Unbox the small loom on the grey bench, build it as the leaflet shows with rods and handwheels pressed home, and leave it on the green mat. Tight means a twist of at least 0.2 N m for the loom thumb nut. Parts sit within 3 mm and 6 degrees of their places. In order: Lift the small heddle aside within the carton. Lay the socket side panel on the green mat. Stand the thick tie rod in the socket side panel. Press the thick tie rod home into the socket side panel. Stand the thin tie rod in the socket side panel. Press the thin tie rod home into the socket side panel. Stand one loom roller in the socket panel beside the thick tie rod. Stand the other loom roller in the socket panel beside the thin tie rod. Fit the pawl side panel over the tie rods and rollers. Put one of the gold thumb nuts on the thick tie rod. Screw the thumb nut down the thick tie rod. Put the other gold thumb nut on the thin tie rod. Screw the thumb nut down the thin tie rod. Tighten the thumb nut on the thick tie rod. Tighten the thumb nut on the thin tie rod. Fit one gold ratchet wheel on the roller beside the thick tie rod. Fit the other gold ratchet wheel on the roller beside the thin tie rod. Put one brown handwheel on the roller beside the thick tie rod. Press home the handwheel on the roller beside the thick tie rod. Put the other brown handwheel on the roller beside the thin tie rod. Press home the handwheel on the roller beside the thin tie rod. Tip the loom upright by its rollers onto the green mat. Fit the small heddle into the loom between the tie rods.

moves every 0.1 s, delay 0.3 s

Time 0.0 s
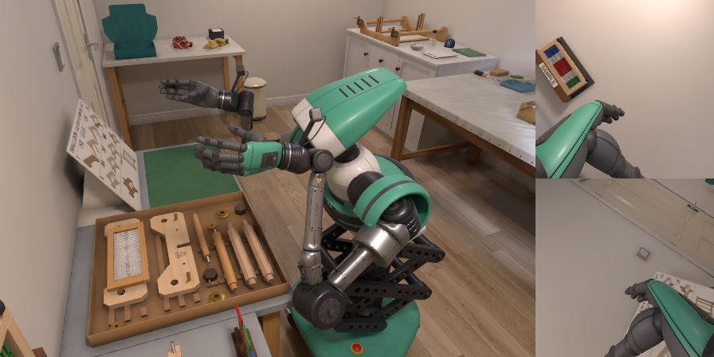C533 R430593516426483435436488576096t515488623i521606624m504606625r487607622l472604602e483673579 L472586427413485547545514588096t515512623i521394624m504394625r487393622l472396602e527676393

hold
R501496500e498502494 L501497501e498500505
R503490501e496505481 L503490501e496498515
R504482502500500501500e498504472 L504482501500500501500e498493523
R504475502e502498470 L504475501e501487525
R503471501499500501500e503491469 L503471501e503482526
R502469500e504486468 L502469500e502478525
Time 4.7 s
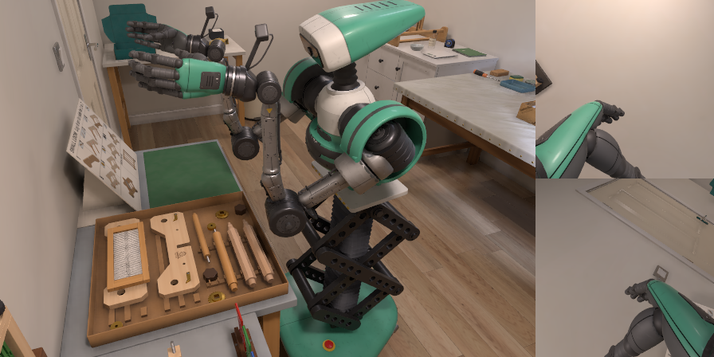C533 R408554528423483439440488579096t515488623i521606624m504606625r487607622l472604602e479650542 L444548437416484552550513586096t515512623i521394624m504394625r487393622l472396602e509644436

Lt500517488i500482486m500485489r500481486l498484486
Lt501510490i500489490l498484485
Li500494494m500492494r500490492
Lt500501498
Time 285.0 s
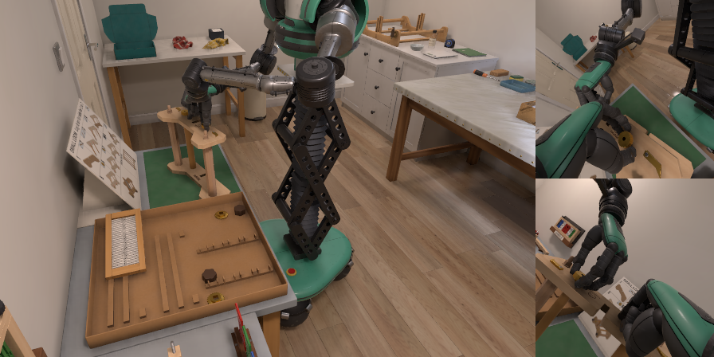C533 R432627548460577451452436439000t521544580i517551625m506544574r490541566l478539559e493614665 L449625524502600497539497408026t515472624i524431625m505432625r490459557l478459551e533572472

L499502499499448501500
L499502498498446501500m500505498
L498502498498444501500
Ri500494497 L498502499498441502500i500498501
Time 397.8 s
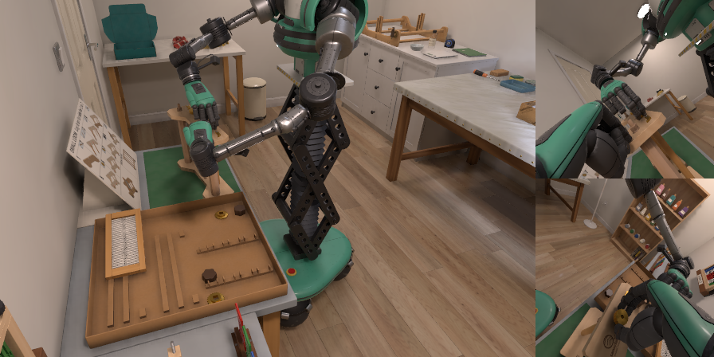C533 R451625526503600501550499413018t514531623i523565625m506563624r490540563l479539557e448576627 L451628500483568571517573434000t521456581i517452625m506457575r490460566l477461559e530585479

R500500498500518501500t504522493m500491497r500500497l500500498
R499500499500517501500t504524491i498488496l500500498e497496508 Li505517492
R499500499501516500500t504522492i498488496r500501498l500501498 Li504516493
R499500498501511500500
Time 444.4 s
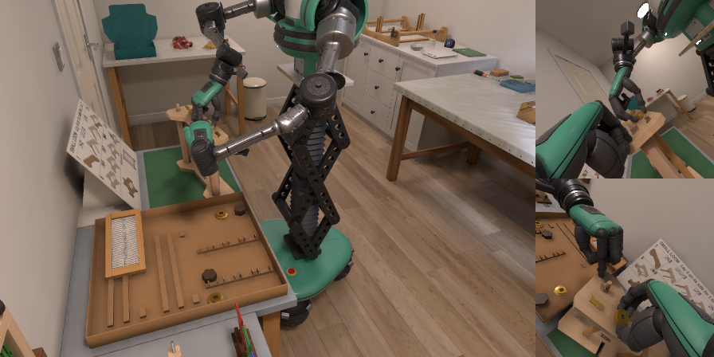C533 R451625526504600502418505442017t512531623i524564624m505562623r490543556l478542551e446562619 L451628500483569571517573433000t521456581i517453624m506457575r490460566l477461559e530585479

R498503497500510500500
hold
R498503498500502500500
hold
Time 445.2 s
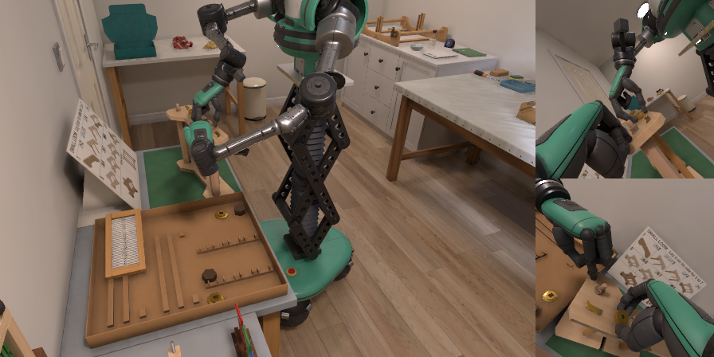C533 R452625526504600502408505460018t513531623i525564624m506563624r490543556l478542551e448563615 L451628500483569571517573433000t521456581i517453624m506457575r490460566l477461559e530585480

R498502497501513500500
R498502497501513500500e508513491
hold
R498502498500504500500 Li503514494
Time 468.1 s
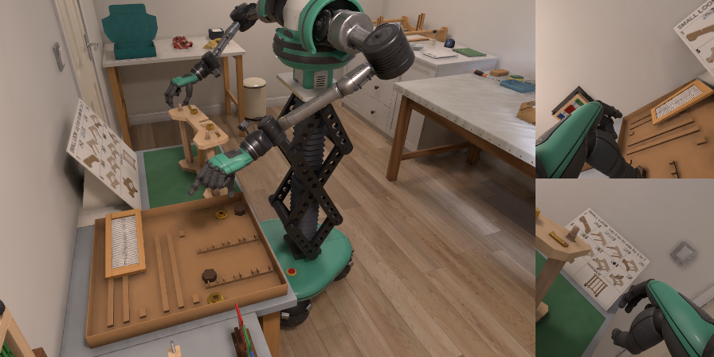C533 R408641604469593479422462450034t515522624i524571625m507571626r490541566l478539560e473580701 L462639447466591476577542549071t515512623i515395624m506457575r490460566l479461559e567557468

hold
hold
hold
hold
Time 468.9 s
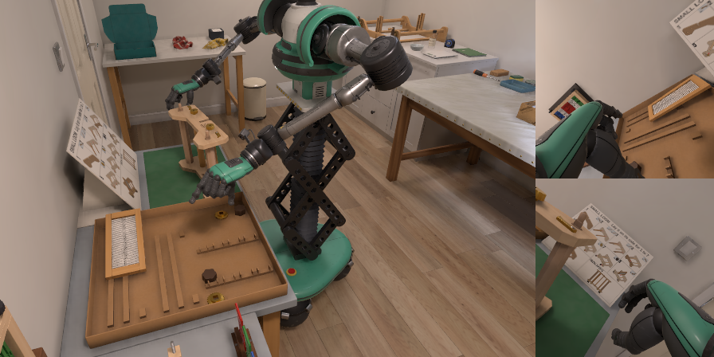C533 R408645604468593479422462450034t515522624i524571625m507571626r490541566l478539560e475588702 L462643447465591476577542548071t515512623i515395624m506457575r490460566l479461559e567561468

L499510482499498494500t500494501i500503501
L498515473497498490500t500493502
L498518467496498487500t500488502i500508502m500500498r500499498l500500499
L498520462496497484500t500497500i500505501m500500499r499500500l501500500
L498521460496496483500t500497500i500505501r499500500
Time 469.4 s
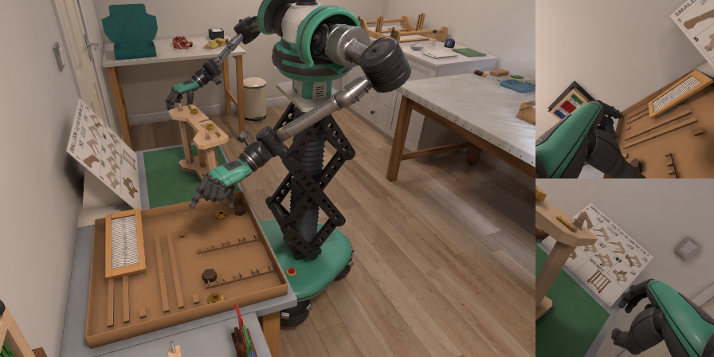C533 R408645604468593479422462450034t515522624i524571625m507571626r490541566l478539560e475588702 L462646442471592475578538549066t515508624i515397625m506457575r490460566l479461559e565564467

L498522460496497483500t500503499i500499499m500500501r500500501l500500501
L498523460496497483500t500498499i500502499
L498523459496497483500i500502499
L498523461496497483500t500496500i500504500
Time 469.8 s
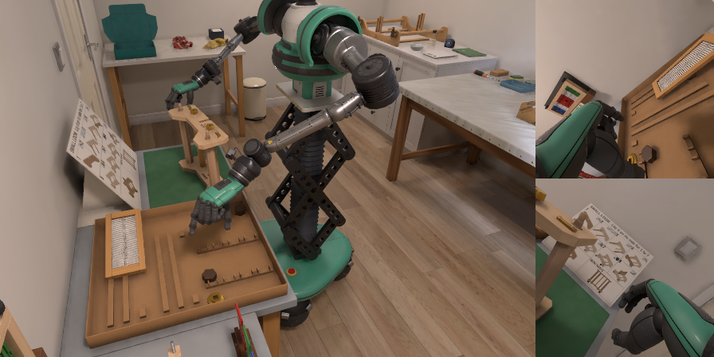C533 R408646604468593479422462450034t515522624i524571625m507571626r490541566l478539560e475588702 L462655427493595470583523552056t515502625i515404626m506457574r490460566l479461559e560577467

L501525467496497486500t500495498i500505498
L503527475497498490500t500493494i500508493
L505524483t500490487i500511485
L504517490498500498500t501489490i500508493
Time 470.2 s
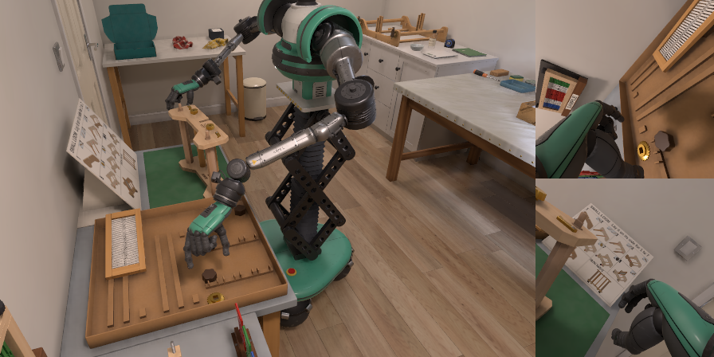C533 R408646604468593479422462450034t515522624i524571625m507571626r490541566l478539560e475588702 L462664411516593466584505555052t515499624i515407625m506457574r490460566l478461560e547590469

L504509495t500493499i501506499m500500498r500500498l501500498
Lt500499495i501502495m500499500r500501500l501500500
Lt499498496i500501498m500499500r500501500
L500500500t500493495i500505499m500500498r500499498l500500498
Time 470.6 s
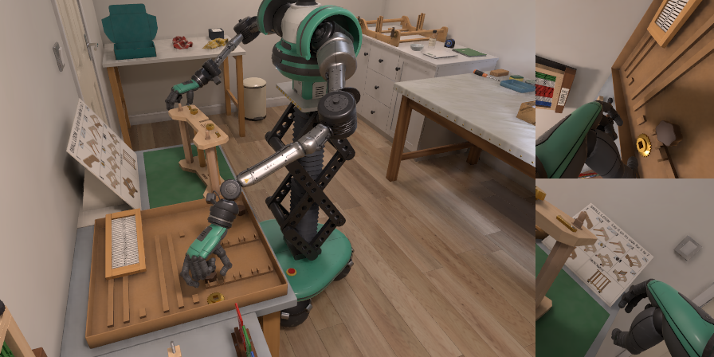C533 R408646604468593479422462450034t515522624i524571625m507571626r490541566l478539560e475588702 L464673405523591465583500556033t516486613i515420614m506457574r490460566l478461560e542595471

L500501500t500500498i500499498m500501500r500499500l499500500
L502507498t500499501i500502498m500501500r500499500l500500499
L504513495t500504498i500496497m500500502r500500502l500500501
L505518493t500500499i499500500m500500501r500500501
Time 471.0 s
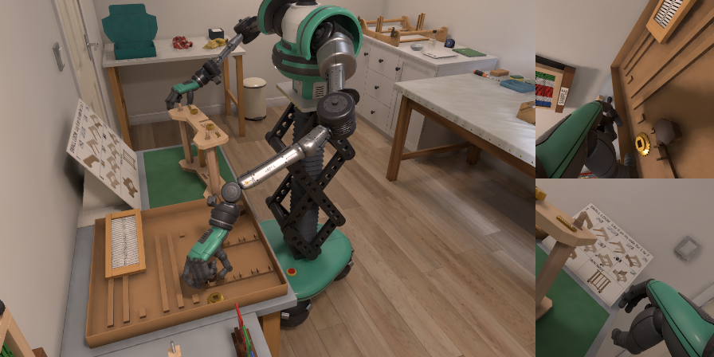C533 R408646604468593479422462450034t515522624i524571625m507571626r490541566l478539560e475588702 L464673405523591464583501556026t516481609i516424613m506456573r490460564l479461558e542595471

L505519493t500494498i500505499m500500498r500500498l500500499
L505518493t500499500i500501500m500499500r500501500l501500500
L504515494t500497499i500504498m500500498r500500498l501500499
L503511495t500505499i500496498m500500502r500500501l500500501
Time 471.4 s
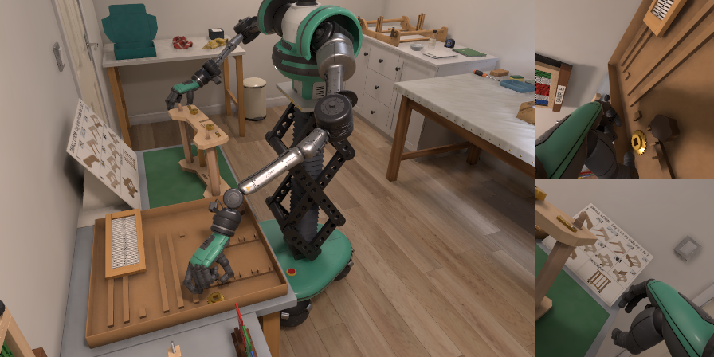C533 R408646604468593479422462450034t515522624i524571625m507571626r490541566l478539560e475588702 L466679403523591464583501556028t516483608i516423610m506457574r490459566l478461559e540598473

L502507497l500500501
Lt500504500
L500501500
L500500500
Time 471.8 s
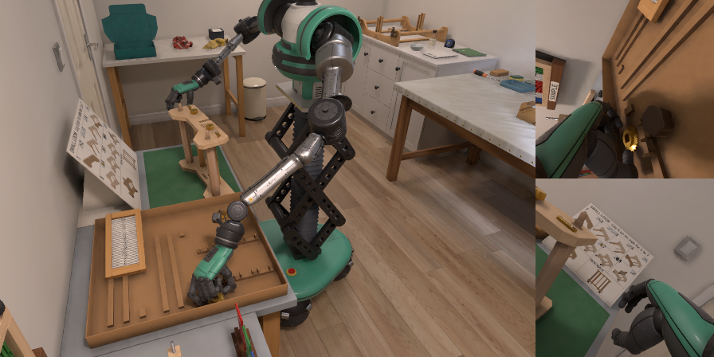C533 R408646604468593479422462450034t515522624i524571625m507571626r490541566l478539560e475588702 L468685400523591464583501556027t516482607i516424608m506457574r490460565l479461559e537600475

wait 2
L500500500
L500501500
L500502500
L500502500
L500502500
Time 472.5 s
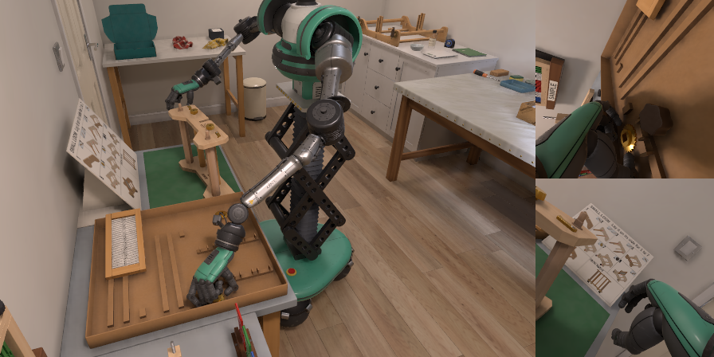C533 R408646604468593479422462450034t515522624i524571625m507571626r490541566l478539560e475588702 L468686400523590464583501556030t516484607i516422608m506456575r490460566l479461559e536601475

L500503500
L500500500
hold
hold
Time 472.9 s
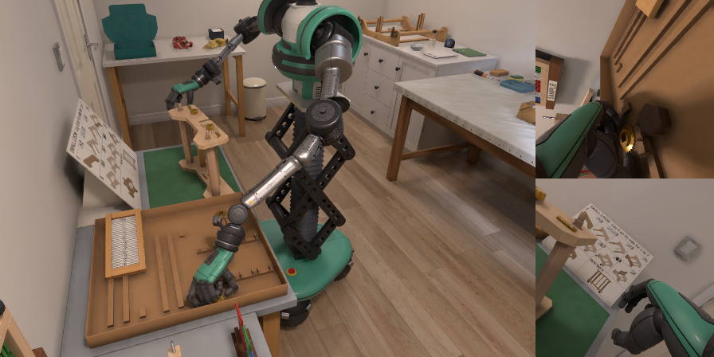C533 R408646604468593479422462450034t515522624i524571625m507571626r490541566l478539560e475588702 L468686400523590464583501556030t515484607i516422608m506456575r490460566l479461559e535601476

hold
hold
hold
hold
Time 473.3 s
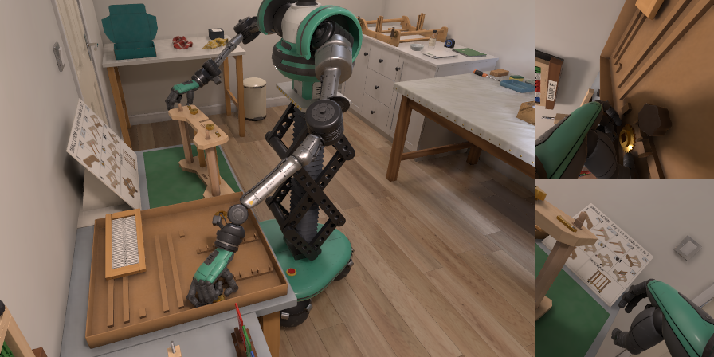C533 R408646604468593479422462450034t515522624i524571625m507571626r490541566l478539560e475588702 L468686400523590464583501556030t515484607i516422608m506456575r490460566l479461559e536601475

hold
Lt501499499i500502500
Lt501496499i500505500
Lt501495499
Lt501495500i501505500
Li500505500
Lt500498500i500505500
Lt499501500i500501500m500500499
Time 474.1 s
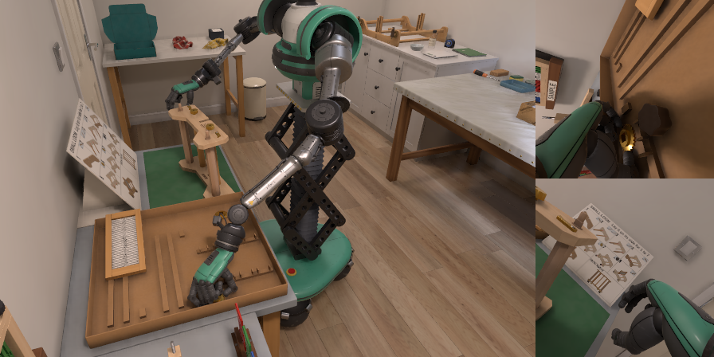C533 R408646604468593479422462450034t515522624i524571625m507571626r490541566l478539560e475588702 L468686400523590464583501556024t516480606i516426608m506456575r490460566l479461559e536601475

L501501499t500498499i501503498m500500498r500500499l500500499
Lm500500497r500500497l500500497
L500501500t501495499i501504499m500500497
Li500505499m500500497r500500497l501499497
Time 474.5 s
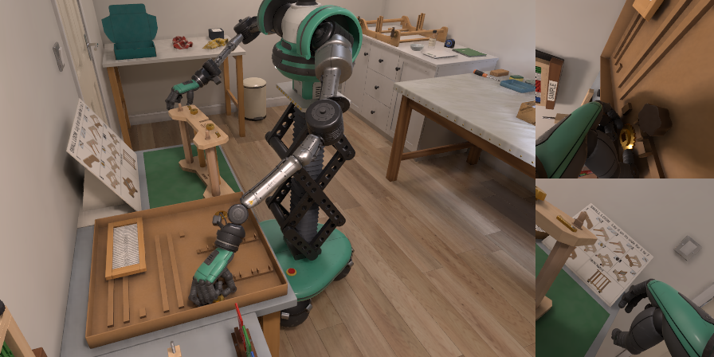C533 R408646604468593479422462450034t515522624i524571625m507571626r490541566l478539560e475588702 L468686400523590464583501556022t516480607i517429608m506456574r490460566l479461559e536601475

Li501506499m500500497r500500497
Lt501494499m500500497r500500497l501499498
Lt501494498i501507498m500500497r500500497l500500498
L500501500
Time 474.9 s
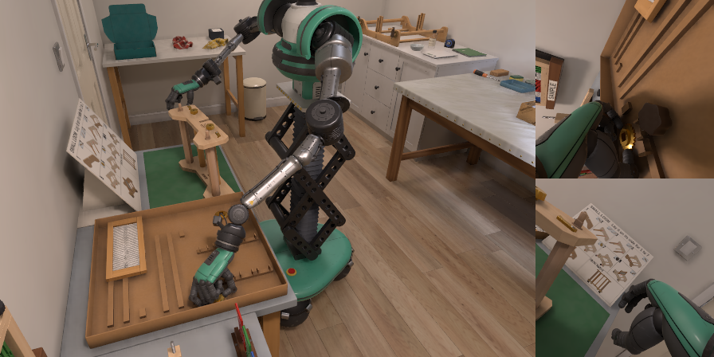C533 R408646604468593479422462450034t515522624i524571625m507571626r490541566l478539560e475588702 L468686400523590464583501556022t516479607i517428607m506456570r490460562l479460555e536601475

L500500500m500500497r500499498l500500498
L500499500
L500498500t501495498i501506498m500500497r499499498l500499498
Lt500497499i500504499m500499498
L500497500m500499500r499499500l500499500
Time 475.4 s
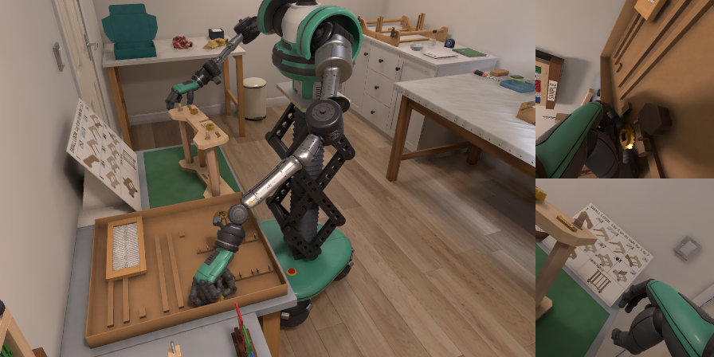C533 R408646604468593479422462450034t515522624i524571625m507571626r490541566l478539560e475588702 L468686400523590464583501556022t517479607i517428608m506456566r491459558l479460553e536601475

L500496500t500498499m500500502r500499501l500500501
L500495500r500500502l500500502
L500495500m500500502
L500494500
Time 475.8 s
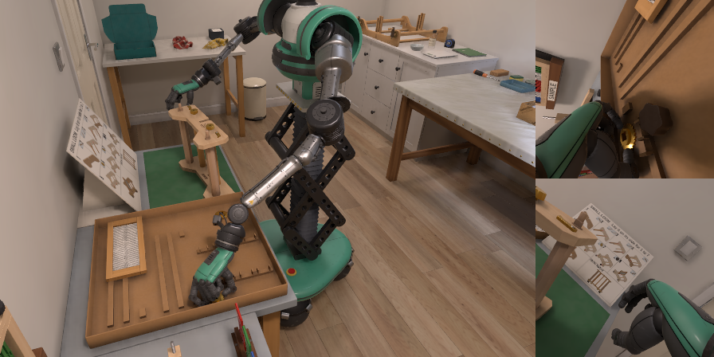C533 R408646604468593479422462450034t515522624i524571625m507571626r490541566l478539560e475588702 L468685400523590464583501556022t517479607i517429608m506455564r490458557l478459552e537600475

L500492500t500497500i501503500m500500501
L500490500t500497500i501503500l501500500
L501493500t500497501i500503501m500501508r500501507l501502506
Lt500496501i500504501
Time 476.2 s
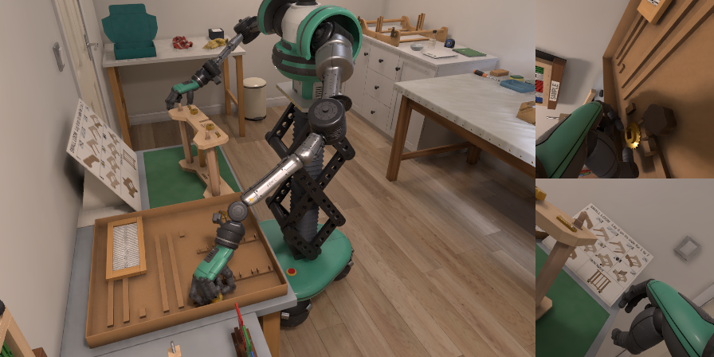C533 R408646604468593479422462450034t515522624i524571625m507571626r490541566l478539560e475588702 L468683400523590464583501556018t517477606i517432607m506456566r490459559l478459553e538599474

Lt500496500i500504500
Lt501496500i501505500
Lt500497500i500505500
Lt500497500i500505500
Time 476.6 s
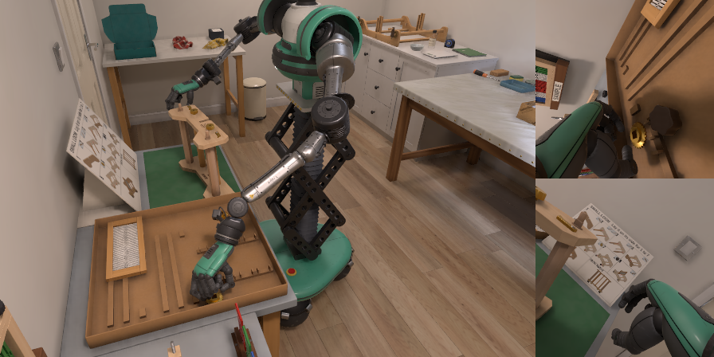C533 R408646604468593479422462450034t515522624i524571625m507571626r490541566l478539560e475588702 L468681400523590464583501556011t517473607i518436608m506457574r490460565l479461559e539598473

Lt500497500i500505500
Lt500496500i501505500
Lt500496500i501505500
Lt500496500i500505500
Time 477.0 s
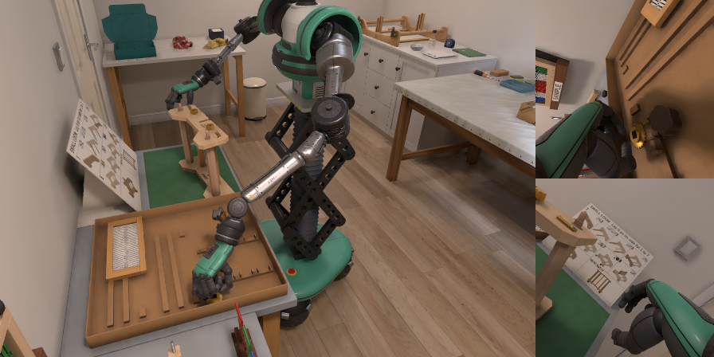C533 R408646604468593479422462450034t515522624i524571625m507571626r490541566l478539560e475588702 L468681400523590464583501556004t517468607i518442608m506457574r490460566l479461559e539598473

Lt500497500i500503500
Lt500497500
L499499501t500497499
L498499502t500495499
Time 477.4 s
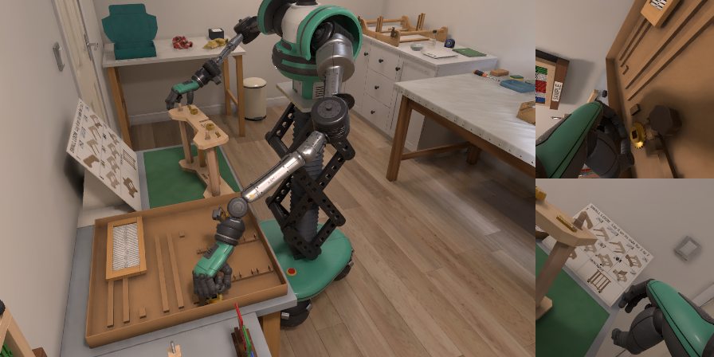C533 R408646604468593479422462450034t515522624i524571625m507571626r490540566l478539560e475588702 L468681400523590464583501556000t517464607i519448608m506457574r490460566l479461559e539598473

L497499503t500495500
L497500503
L498500502t500503501i499495500
Lt500512500i499487499
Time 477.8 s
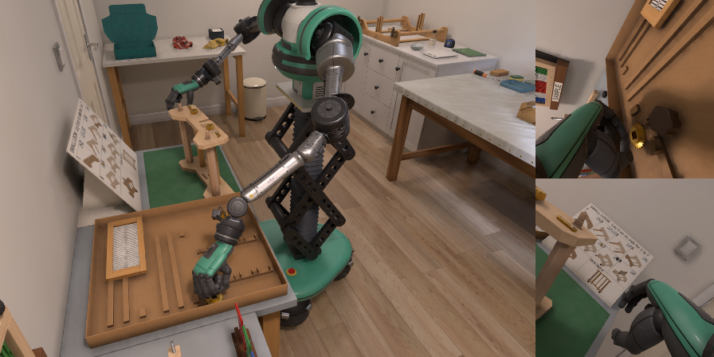C533 R408646604468593479422462450034t515522624i524571625m507571626r490541566l478539560e475588702 L467681401523590464583501556000t517460607i519448609m506457574r490460566l479461559e539598473

Lt499517500i498483499
Lt499514499i498486499
Lt500508499
hold
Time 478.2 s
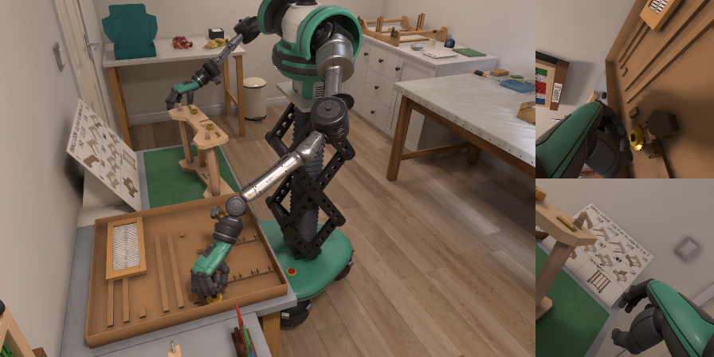C533 R408646604468593479422462450034t515522624i524571625m507571626r490541566l478539560e475588702 L467681401523591464583501556004t517467607i518439608m506457574r490460566l479461559e539598474

hold
hold
hold
L501501500500500499500
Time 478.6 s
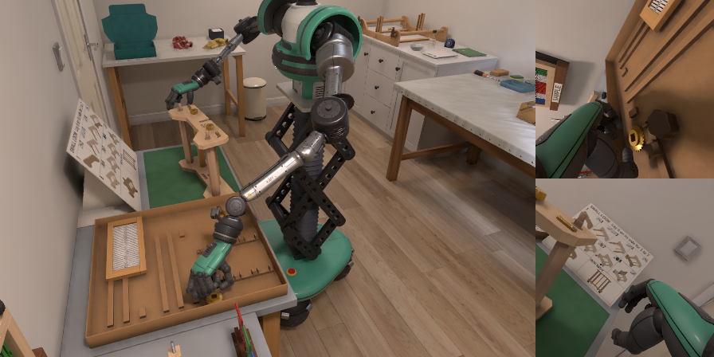C533 R408646604468593479422462450034t515522624i524571625m507571626r490541566l478539560e475588702 L467681401523591464583501556020t517478606i517428607m506457574r490460566l479461559e539598474

L501503500t500497499i500503499m500500499
L501505500t500498500i500502500m500499500
L500505500t500498500m500500499
L500505500t500500501m500500501
L500504500t500499500i500502500m500501500
Lt500501500i500501500
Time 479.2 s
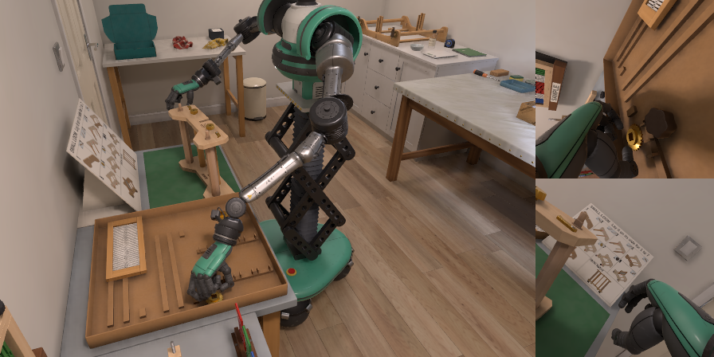C533 R408646604468593479422462450034t515522624i524571625m507571626r490541566l478539560e475588702 L467683401524590464583500556018t517476606i517430607m506456574r490460566l479461559e538599474

L500501500i500499500
Lt500501500i500499500
Lm500499500
hold
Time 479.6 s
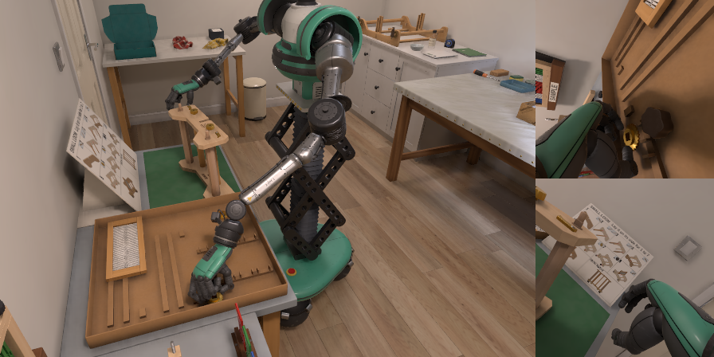C533 R408646604468593479422462450034t515522624i524571625m507571626r490541566l478539560e475588702 L467684401524590464583500556017t517476606i517431607m506457574r490460566l479461559e537600475

hold
L500500500
L500501500
L500502500
L500502500
L500502500
L500502500
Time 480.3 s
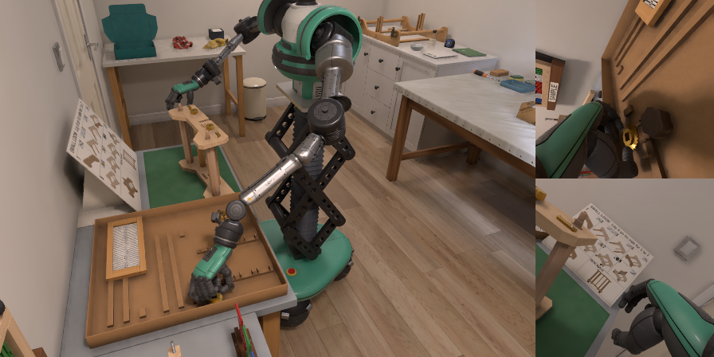C533 R408646604468593479422462450034t515522624i524571625m507571626r490541566l478539560e475588702 L467684401524590464583500556018t517476606i517430607m506456574r490460566l479461559e537600475

L500502500
L500502500
L500500500
Li500500501
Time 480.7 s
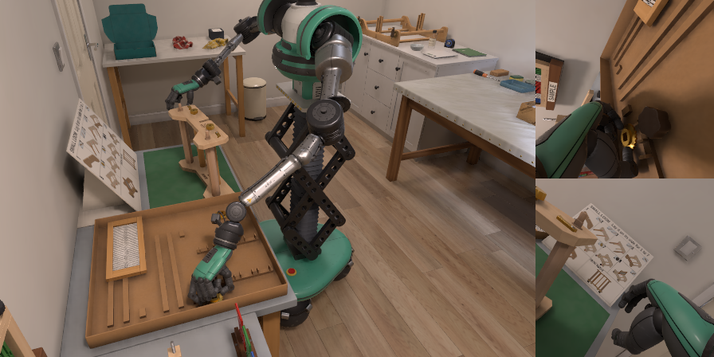C533 R408646604468593479422462450034t515522624i524571625m507571626r490541566l478539560e475588702 L467685401524590464583500556018t517476606i517430607m506456574r490460566l479461559e536601475

hold
hold
L501500500
hold
